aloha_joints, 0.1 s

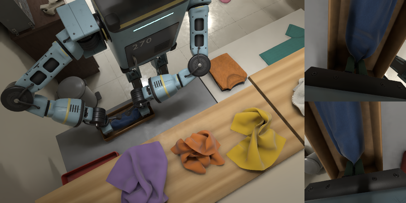R joints 86 77 -125 124 51 -52 -27, 242 -376 25, 0 0 -100, 100 -1 0, 4. L joints 72 -17 -109 77 64 -76 12, 245 -165 20, -1 0 -100, -100 2 1, 7. Torso joints 498. Base. Camera 610 -234 1045, -35 13 -93, 47 88 -6
[1.263, -0.298, -1.908, 1.347, 1.116, -1.320, 0.201, 0.06, 1.496, 1.337, -2.188, 2.166, 0.897, -0.916, -0.472, 0.03, 0.498, 0.000, 0.000, 0.000]

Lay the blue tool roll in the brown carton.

[1.257, -0.299, -1.912, 1.339, 1.114, -1.315, 0.196, 0.04, 1.490, 1.333, -2.189, 2.157, 0.894, -0.908, -0.472, 0.02, 0.498, 0.000, 0.000, 0.000]
